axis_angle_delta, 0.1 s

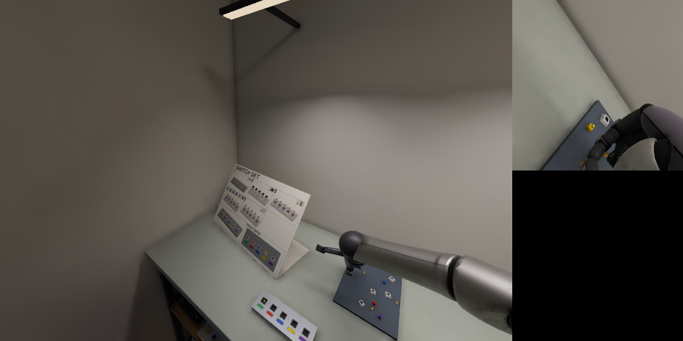R 609 -267 40, -4 -7 -100, 84 -55 0, 0, tips 15 30 91, 16 43 92, 5 37 61, -8 34 54. Base. Camera 144 4 562, 93 7 -36, 7 -100 0

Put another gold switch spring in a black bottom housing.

position: -2.7 5.5 0.4; rotation: -0.28 0.92 -0.28 0.1; gripper: 0.0; thumb: 0.0 0.1 0.0; index: 0.0 0.0 0.0; middle: 0.0 0.0 0.0; ring: 0.0 0.0 0.0
base: 0.0 0.0 0.0
